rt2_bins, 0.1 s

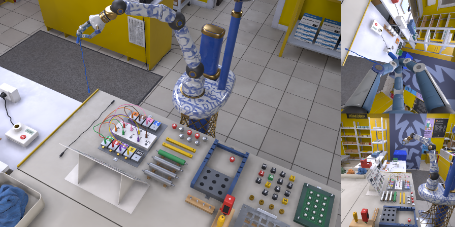R 458 -489 1422, 52 -64 -57, -10 -70 70, 0, tips 0 -4 147, 7 4 148, -6 5 149. Base. Camera 1518 589 2382, -62 -31 -72, -49 87 4

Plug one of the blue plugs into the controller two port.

0 128 128 128 128 128 128 243 128 128 128 128 128 128 128 128 128 128 128 128
